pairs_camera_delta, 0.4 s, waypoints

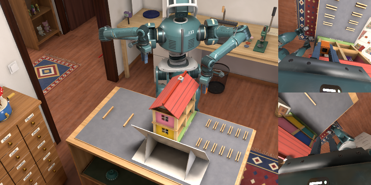R 35 -208 1826, 7 76 65, -50 -54 68, 24. L 403 -15 1739, 6 76 65, -50 59 -64, 25. Base. Camera 1419, -6 -76 -65

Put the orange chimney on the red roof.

R: position x=+0 y=+0 z=+0 | L: position x=-97 y=-87 z=-43 rotation rx=+0.0 ry=-0.5 rz=-0.4 grip=-6
